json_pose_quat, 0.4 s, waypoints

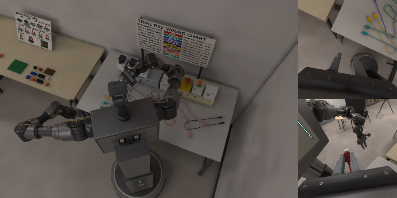R 350 -5 516, -33 85 -42, 93 37 0, 17. L 391 342 209, 34 -16 -93, -42 -91 0, 36. Base. Camera -502 -7 1874, 46 -11 -88, -25 -97 -1
{"right": {"position": [0.350, -0.005, 0.516], "rotation": [0.447, -0.475, -0.695, -0.303], "gripper": 0.017}, "left": {"position": [0.391, 0.342, 0.209], "rotation": [0.042, 0.958, -0.212, 0.187], "gripper": 0.036}, "base": [0.000, 0.000, 0.000]}

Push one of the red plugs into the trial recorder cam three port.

{"right": {"position": [0.349, -0.006, 0.516], "gripper": 0.000}, "left": {"position": [0.391, 0.341, 0.209], "rotation": [0.041, 0.958, -0.212, 0.187]}, "base": [0.000, 0.000, 0.134]}
